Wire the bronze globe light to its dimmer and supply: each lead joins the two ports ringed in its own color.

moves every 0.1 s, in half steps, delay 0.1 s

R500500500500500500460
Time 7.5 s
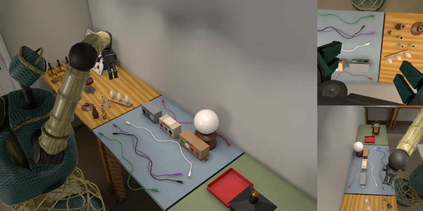C537 R415731634500600499460500592112e416639519

R504504495500502500460
R511510488500506500460
R525520477500514500460
R539530461500524500461
R550540449500530500500e506498465
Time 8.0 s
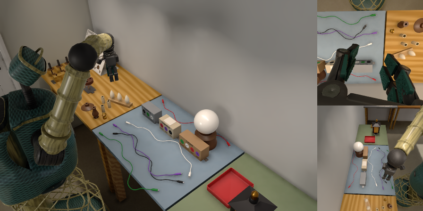C537 R419734631500600499467501594051e416639517

R557546444500534500500e509500463
R560548442500534500500e507500467
R559548440500534500500e504500469
R559548440499534498500e503500472
R559548440499534498500e503500475
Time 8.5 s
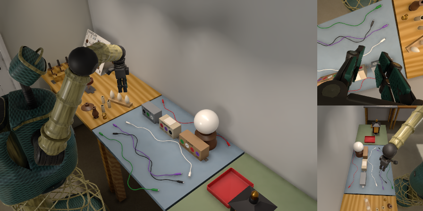C537 R436748614499600500501500600033e419639507

R560548442499534498500e502500477
R560546442500536500500e504502481
R557548442500536500500e505502482
R559548440499534498500e507502486
R560548442499534498500e507504488
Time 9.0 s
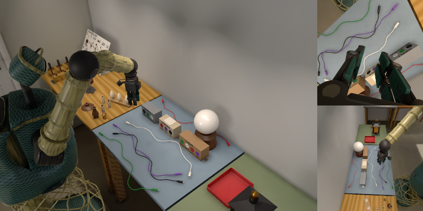C537 R453761598499600500533500594033e421640501

R559548443499534498500e508506490
R557548442499534498500
R559546440500534500500
R559546440500534500500
R560548442499536498500e516510499
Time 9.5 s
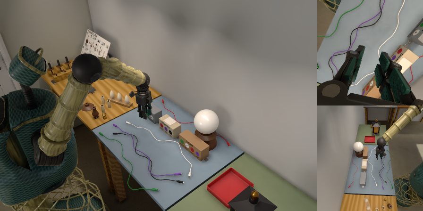C537 R469774582499600500561501579033e424642498

R559548443499536498500e520512501
R559548443499534498500e522512500
R559548440499534498500
R559548440499534498500
R559548440499534498500
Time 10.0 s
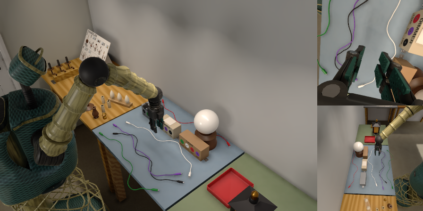C537 R485787566499600500584501555033e431646498

R559548443499534498500e529522500
R559548443499534498500
R559548440500534500500
R559548440500534500500
R560548442499534498500e535530499
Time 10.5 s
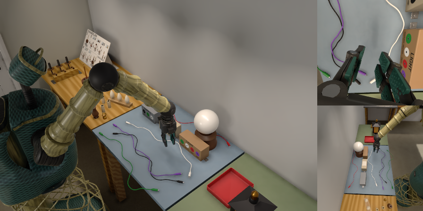C537 R501800551499600500597501526033e440654498

R557548442499534498500e537532498
R557548442499536498500e537532498
R559548440499536498500
R559548443499534498500
R557546444501532497500
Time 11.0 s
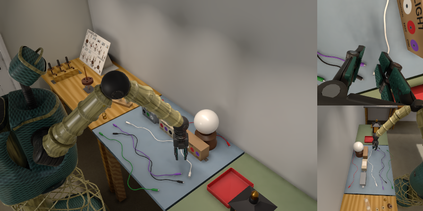C537 R515812536499600500600501496034e448661497

R554542446501530497500
R542532458500524500500e528532492
R526522474500516500500e517522494
R513512487499510498500e508512497
Re501502502
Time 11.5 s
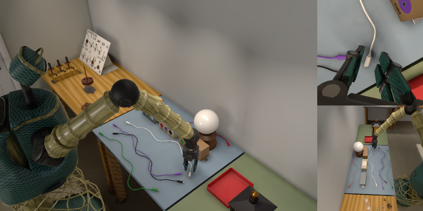C537 R527822525499600500597501474033e456671495

hold
hold
R500502500500500500489
R497510499
R493522497500498500500
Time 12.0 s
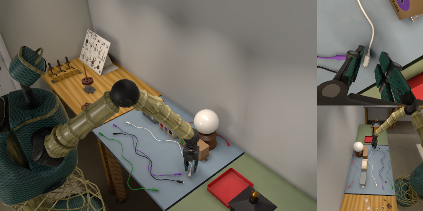C537 R527822525500600500596500474023e457671496

R493534497
R496540498
R497534499
R498522501
R498514501
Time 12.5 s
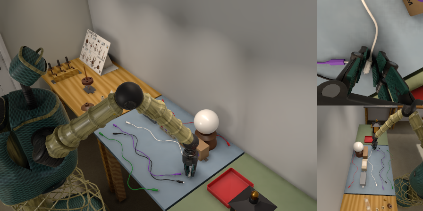C537 R526831525500600500597500474022e460676497

R500512500
hold
hold
R499510503
R499506503500500500490
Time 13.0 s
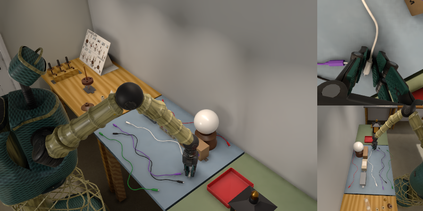C537 R526831525500600500597500474022e461676497

R499506503500500500490
R499506503499500498490
R498504504500500500493
R499504503500500500494
R501504502500500500494
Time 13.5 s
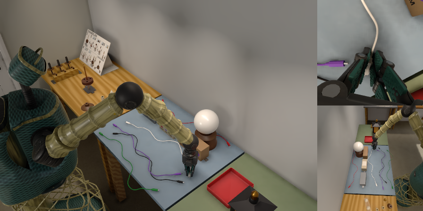C537 R526831525500600500597500474011e460676498

hold
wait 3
R499490503500498500500e496494491
R499478503500492500500
R497470507500480500500
R492470510500468500500
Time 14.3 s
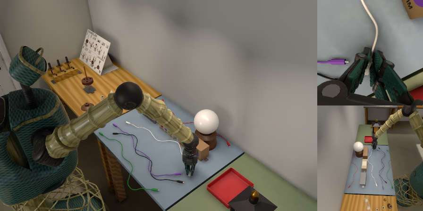C537 R525827526500600500598500481011e459674496

R493474512500462500500
R493478512500460500500
R493480512500460500500e493496471
R493480512500462500500e495496470
R493480512500462500500e494498473
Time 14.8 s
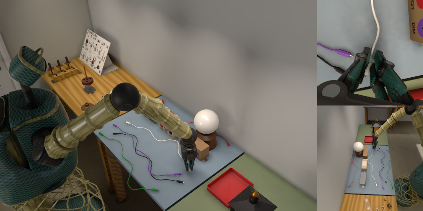C537 R524822529500600500598500517011e457672489

R494480513500460500500e495498474
R493482514500460500500e496500476
R493484514500460500500e498500478
R491486515500462500500e499502479
R491486515500462500500e499502479
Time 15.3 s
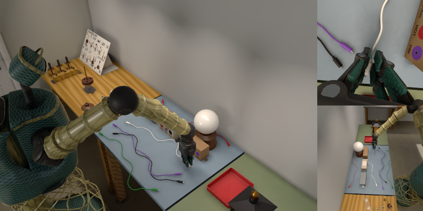C537 R522817532500600500586500552011e456671483

R489488516500460500500e500504481
R489490516500460500500e500506481
R489490519500460500500e501506483
R489490519500462500500e502506484
R490490521500462500500e503506486
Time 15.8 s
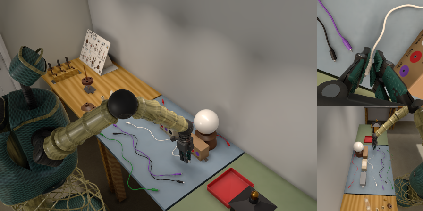C537 R519814537500600500561500579011e456672478

R490492521500460500500e503508486
R490494521500460500500e503508486
R489494519500462500500e505510485
R489494519500462500500
R487498520500460500500
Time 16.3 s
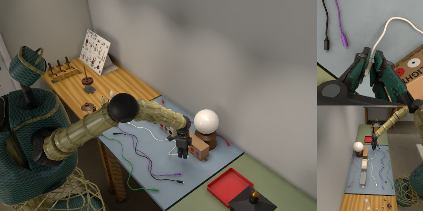C537 R516812542500600500528500596011e457674475

R489500519500460500500
R489502519500460500500
R490504518500460500500e510518489
R489506516500462500500e511520488
R490508518500462500500e511520491
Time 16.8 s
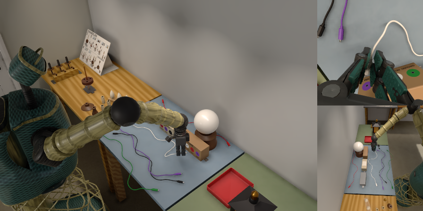C537 R513813547500600500491500600011e459678473

R490512518500460500500
R489514516500460500500
R491512515500462500500
R491512515500462500500
R491514515500462500500e514522496
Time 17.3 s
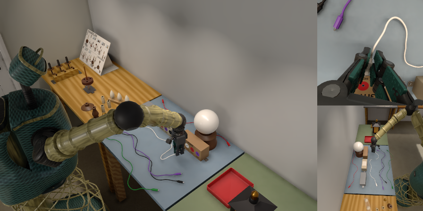C537 R511817551500600500456500590011e462682473

R491512515500464500500e513522494
R494508513500472500500e511516498
R495506508500484500500
hold
hold
